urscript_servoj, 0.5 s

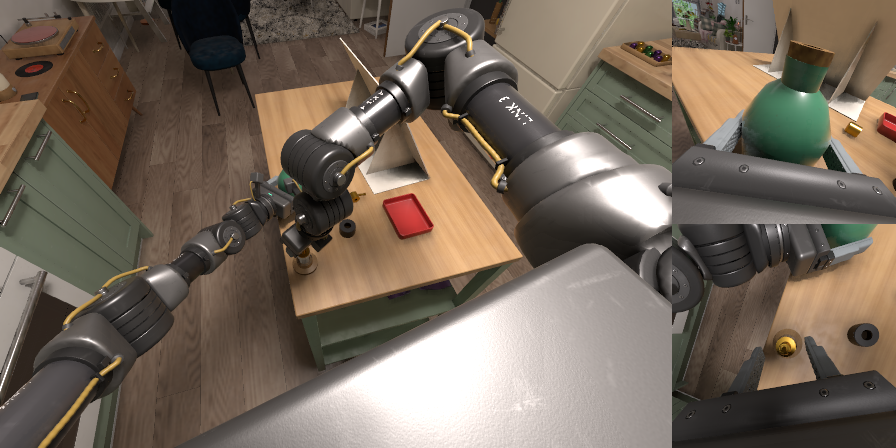R joints 92 17 -111 125 -69 -31 -8, 454 -97 106, 34 14 -93, 39 -92 0, 56. L joints 51 -4 -80 41 1 12 -129, 683 -159 46, 53 -82 -22, -84 -54 0, 92. Torso joints 826. Base. Head -24 55. Camera 116 -30 651, 53 -24 -82, -41 -91 0
servoj([1.6059, 0.3002, -1.9425, 2.1813, -1.1962, -0.5485, -0.1475]) # right
rq_move(124) # right
servoj([0.8879, -0.0627, -1.3922, 0.7214, 0.0209, 0.2108, -2.2428]) # left
rq_move(43) # left
set_torso([0.826])
set_base([0.000, 0.000, 0.0000])
set_head([-0.4218, 0.9552])

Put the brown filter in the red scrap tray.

servoj([1.7412, 0.4358, -1.8747, 2.1262, -1.2061, -0.3324, -0.2486]) # right
servoj([0.8880, -0.0637, -1.3925, 0.7188, 0.0205, 0.2114, -2.2428]) # left
rq_move(66) # left
